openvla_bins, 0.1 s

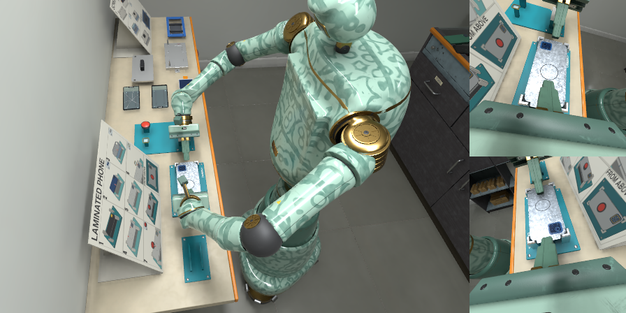R -181 3 1238, 8 100 4, -98 9 -16, 0. L -156 125 1142, -17 -20 97, 98 -8 16, 0. Base. Camera 1035, 7 -63 -78

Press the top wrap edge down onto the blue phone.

128 130 131 128 128 128 0 128 128 128 128 128 128 0 128 128 128
